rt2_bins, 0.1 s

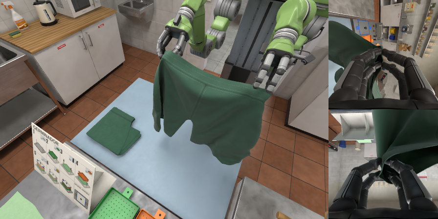R 705 -236 1428, 82 0 -57, 0 100 0, 0, tips 18 -9 148, 18 6 148, -18 5 148, -18 -9 148. L 699 88 1435, 85 1 -52, 52 0 85, 0, tips 18 2 143, 18 -8 147, -18 -9 147, -18 3 142. Base. Camera 1151 22 1764, -55 -32 -77, -51 86 1

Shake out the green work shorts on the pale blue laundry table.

0 127 128 128 128 128 128 255 128 128 128 128 128 128 128 128 128 128 128 128 127 128 128 128 128 128 255 128 128 128 128 128 128 128 128 128 128 128 128 128 128 128
